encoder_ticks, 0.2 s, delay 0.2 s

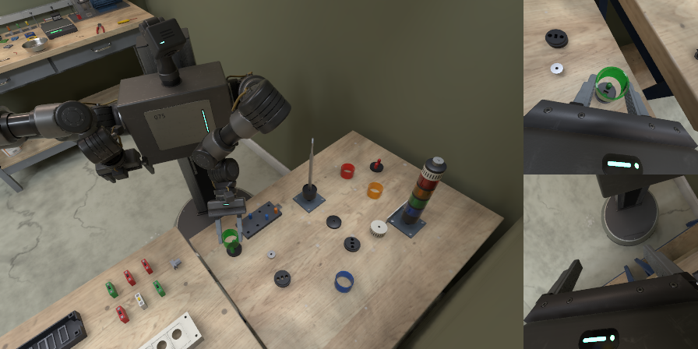R joints 129 33 -95 135 -66 57 -157, 282 -179 211, -39 1 -92, 0 100 0, 110. L joints 118 0 -124 133 -70 -41 33, 510 73 73, 72 -13 -68, -18 -98 0, 49. Torso joints 555. Base. Camera 1004 113 862, -67 11 -73, 24 97 -8
3520,2421,970,3588,1298,2691,267,110,3396,2047,639,3561,1247,1581,2427,49,555,0,0,2048

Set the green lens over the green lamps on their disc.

3520,2421,970,3587,1298,2691,267,110,3372,2039,622,3557,1242,1555,2438,45,555,0,0,2048
